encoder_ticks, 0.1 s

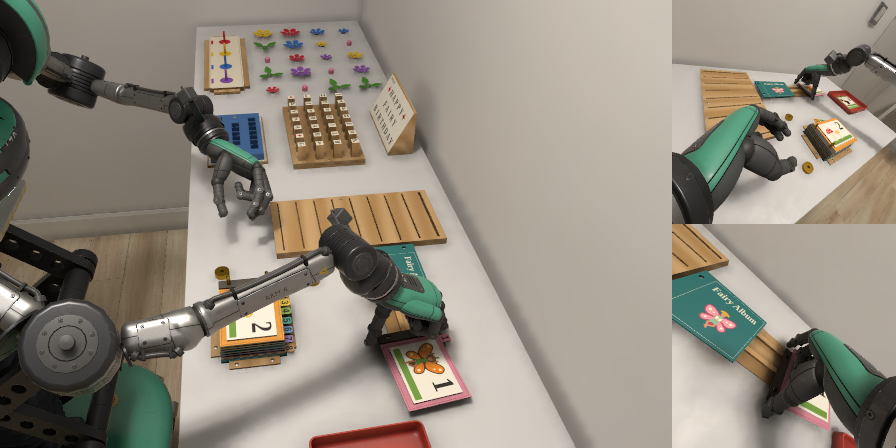R joints 64 30 -51 67 44 -59 18, 690 -197 21, 0 0 -100, 99 17 0, 72, tips 15 -12 123, 15 105 124, 6 43 74, -10 40 66, -22 39 59. L joints 16 50 -27 124 66 -39 48, 438 48 81, -12 -81 -57, -99 14 1, 33, tips 15 -23 124, 24 -71 126, 7 -71 125, -10 -41 66, -22 -39 60. Torso joints 222. Base. Camera 502 -804 719, 10 78 -62, 99 -11 2
2777,2390,1471,2813,2553,1373,2255,72,15,-12,123,15,105,124,6,43,74,-10,40,66,-22,39,59,2231,2616,1739,3461,2799,1606,2591,33,15,-23,124,24,-71,126,7,-71,125,-10,-41,66,-22,-39,60,222,0,0,2048

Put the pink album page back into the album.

2780,2391,1473,2815,2555,1369,2254,72,15,-12,124,15,106,124,6,43,74,-10,40,66,-21,39,59,2230,2617,1739,3461,2799,1606,2591,34,15,-22,125,24,-71,126,7,-72,125,-10,-40,65,-21,-39,60,222,0,0,2048
